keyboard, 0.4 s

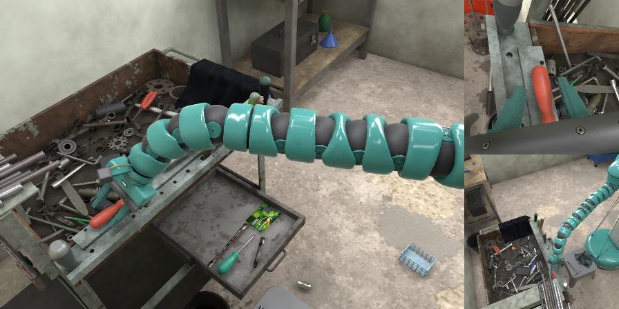R -330 641 506, -68 71 -18, -65 -48 59, 46. Camera 1136, -6 69 72, 100 8 0

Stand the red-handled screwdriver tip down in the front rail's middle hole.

> a2 f10 w1 x12
